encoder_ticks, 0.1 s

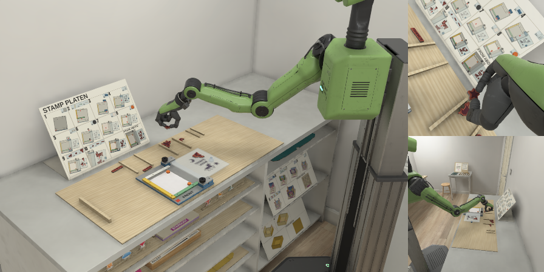R joints 36 15 71 -71 13, 665 -322 120, -1 -7 -100, 95 -33 1, 5, tips 18 32 107, 18 61 108, 7 43 69, -10 41 61. Torso joints 765. Base. Camera 602 1444 1067, -4 -87 -49, -100 4 2
2454,2216,2853,1239,2194,5,18,32,107,18,61,108,7,43,69,-10,41,61,765,0,0,2048

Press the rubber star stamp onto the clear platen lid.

2454,2217,2854,1239,2194,5,18,32,106,18,61,108,7,43,69,-10,41,61,765,0,0,2048
